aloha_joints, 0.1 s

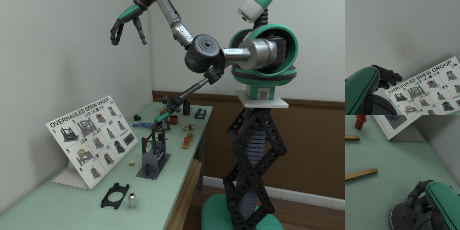R joints 40 35 -72 84 25 -44 42, 500 -104 -2, 0 -3 -100, 94 34 -1, 27, tips 17 18 107, 16 77 108, 6 44 70, -10 40 62, -21 40 56. L joints 86 33 -40 84 52 -107 30, 557 206 539, 0 0 -100, -100 0 0, 96, tips 15 12 123, 21 -106 124, 4 -106 125, -13 -107 122, -28 -104 102. Torso joints 412. Base. Camera 278 1077 551, 12 -93 -35, -99 -12 -2
[1.499, 0.569, -0.696, 1.472, 0.908, -1.861, 0.531, 1.00, 0.015, 0.012, 0.123, 0.021, -0.106, 0.124, 0.004, -0.106, 0.125, -0.013, -0.107, 0.122, -0.028, -0.104, 0.102, 0.705, 0.604, -1.262, 1.458, 0.435, -0.760, 0.737, 0.29, 0.017, 0.018, 0.107, 0.016, 0.077, 0.108, 0.006, 0.044, 0.070, -0.010, 0.040, 0.062, -0.021, 0.040, 0.056, 0.412, 0.000, 0.000, 0.000]

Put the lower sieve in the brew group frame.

[1.499, 0.569, -0.696, 1.471, 0.908, -1.861, 0.531, 1.00, 0.015, 0.012, 0.123, 0.021, -0.106, 0.124, 0.004, -0.106, 0.125, -0.013, -0.107, 0.122, -0.028, -0.104, 0.102, 0.705, 0.604, -1.262, 1.457, 0.435, -0.760, 0.737, 0.13, 0.017, 0.028, 0.104, 0.017, 0.066, 0.104, 0.006, 0.044, 0.067, -0.010, 0.040, 0.060, -0.021, 0.040, 0.054, 0.412, 0.000, 0.000, 0.000]
